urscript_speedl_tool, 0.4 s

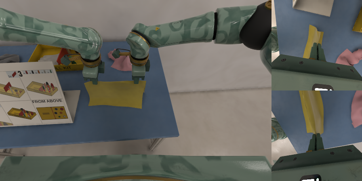R 3 445 341, -6 100 -1, -3 1 100, 2. L -183 444 336, -17 99 0, -1 -1 100, 2. Base. Head 0 57. Camera 593, 0 84 54, 100 0 0

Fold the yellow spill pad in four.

speedl(in_tool([-0.052, 0.057, -0.080, 0.00, -0.04, 0.00]), a=5) # right
rq_move(243) # right
speedl(in_tool([-0.042, 0.059, -0.083, 0.02, -0.12, -0.02]), a=5) # left
rq_move(242) # left
set_base([0.000, 0.000, 0.000])
set_head([0.00, 0.00])
